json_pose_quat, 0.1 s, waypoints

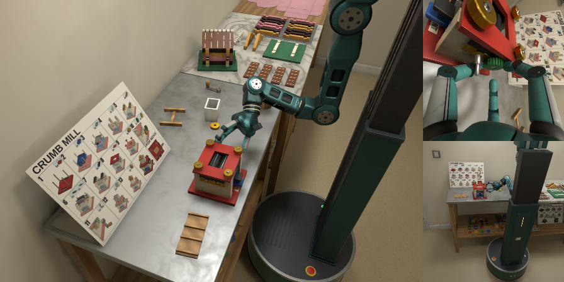R 359 245 940, 45 79 -42, 87 -27 42, 40, tips 0 -32 152, 25 14 151, -21 12 150. Base. Camera 89 965 1700, 28 -67 -69, -92 -39 0
{"arm": {"position": [0.359, 0.245, 0.940], "rotation": [0.152, -0.608, -0.585, -0.515], "gripper": 0.040, "thumb": [0.000, -0.032, 0.152], "index": [0.025, 0.014, 0.151], "middle": [-0.021, 0.012, 0.150]}, "base": [0.000, 0.000, 0.000]}

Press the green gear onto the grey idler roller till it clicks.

{"arm": {"position": [0.359, 0.247, 0.941], "rotation": [0.149, -0.606, -0.588, -0.516], "gripper": 0.057, "thumb": [0.000, -0.033, 0.152], "index": [0.038, 0.022, 0.154], "middle": [-0.028, 0.017, 0.153]}}
